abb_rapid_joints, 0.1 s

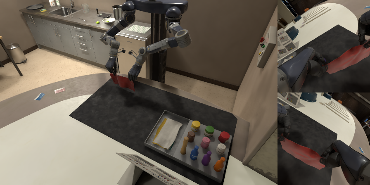R joints 46 52 -86 103 29 -70 58, 515 -97 142, 1 18 -98, 100 1 2, 0, tips 15 38 125, 16 52 126, 7 45 63, -10 43 56, -22 42 51. L joints 32 91 -116 102 41 -49 99, 514 70 142, 1 -18 -98, -100 1 -1, 0, tips 18 -40 123, 20 -53 125, 7 -45 63, -10 -43 56, -22 -42 51. Torso joints 792. Base. Camera 1405 709 989, -62 -40 -67, -51 86 -4
T_ROB_R: MoveAbsJ [45.6,52.4,-86.3,103.2,28.6,-70.2,57.6], vmax, fine, tool0;
T_ROB_R: g_MoveTo 0.0;
T_ROB_R: Set_thumb [14.8,38.3,124.9];
T_ROB_R: Set_index [16.5,52.3,125.7];
T_ROB_R: Set_middle [6.5,44.9,62.6];
T_ROB_R: Set_ring [-10.1,42.9,55.9];
T_ROB_R: Set_little [-21.9,41.8,50.8];
T_ROB_L: MoveAbsJ [32.2,91.1,-116.4,102.0,41.1,-49.4,98.7], vmax, fine, tool0;
T_ROB_L: g_MoveTo 0.0;
T_ROB_L: Set_thumb [17.9,-39.7,123.5];
T_ROB_L: Set_index [20.3,-53.0,124.9];
T_ROB_L: Set_middle [6.5,-45.3,62.6];
T_ROB_L: Set_ring [-10.1,-42.8,55.7];
T_ROB_L: Set_little [-21.9,-41.9,51.0];
Set_torso [791.6];
Set_base [0.0,0.0,0.0];

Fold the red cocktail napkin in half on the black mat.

T_ROB_R: MoveAbsJ [45.2,51.7,-86.5,101.1,28.2,-68.4,56.9], vmax, fine, tool0;
T_ROB_R: Set_thumb [17.0,59.5,116.5];
T_ROB_R: Set_index [20.3,32.2,116.9];
T_ROB_R: Set_middle [6.5,44.6,63.2];
T_ROB_R: Set_ring [-10.7,42.4,56.5];
T_ROB_R: Set_little [-21.5,41.7,51.0];
T_ROB_L: MoveAbsJ [32.1,89.3,-117.0,100.2,38.9,-48.5,98.8], vmax, fine, tool0;
T_ROB_L: Set_thumb [17.3,-55.0,117.5];
T_ROB_L: Set_index [19.7,-37.7,117.8];
T_ROB_L: Set_middle [6.6,-44.5,63.2];
T_ROB_L: Set_ring [-10.3,-43.0,55.3];
T_ROB_L: Set_little [-21.3,-41.1,51.3];
Set_base [-0.1,-0.1,0.0];
